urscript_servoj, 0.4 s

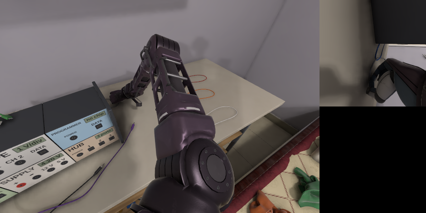R joints -61 125 -2 82 -89 -27 150, 539 -469 803, 56 -43 -71, 61 79 0, 0, tips 15 30 90, 16 40 91, 6 37 57, -8 35 51, -18 34 46. Torso joints 574. Base. Head -65 44. Camera 85 -77 1299, 30 -65 -70, -91 -42 0
servoj([-1.0622, 2.1807, -0.0288, 1.4265, -1.5461, -0.4737, 2.6122])
rq_move(255)
set_thumb([0.015, 0.030, 0.090])
set_index([0.016, 0.040, 0.091])
set_middle([0.006, 0.037, 0.057])
set_ring([-0.008, 0.035, 0.051])
set_little([-0.018, 0.034, 0.046])
set_torso([0.574])
set_base([0.000, 0.000, 0.0000])
set_head([-1.1345, 0.7766])

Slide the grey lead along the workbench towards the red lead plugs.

servoj([-1.0339, 2.1024, -0.0999, 1.3518, -1.5850, -0.4826, 2.6995])
set_thumb([0.015, 0.034, 0.089])
set_index([0.017, 0.036, 0.089])
set_middle([0.006, 0.036, 0.057])
set_ring([-0.008, 0.035, 0.050])
set_little([-0.018, 0.034, 0.045])
